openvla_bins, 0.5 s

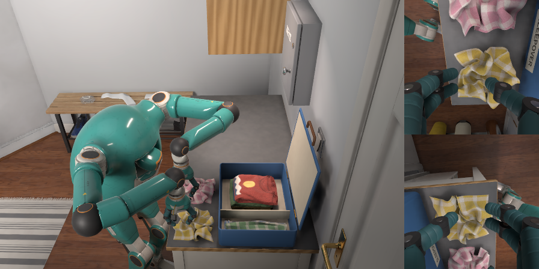R -79 323 1336, 6 76 65, -99 -1 10, 36, tips 0 -27 145, 12 26 146, -12 26 146. L -71 241 1460, 5 83 56, 99 3 -14, 36, tips 0 27 145, 12 -26 147, -12 -26 147. Base. Camera 1187, -4 -80 -59

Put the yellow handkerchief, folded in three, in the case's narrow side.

128 128 128 128 127 126 72 128 128 128 128 128 128 128 128 128 127 129 129 127 127 126 72 128 128 128 128 128 128 128 128 128 128 128 128
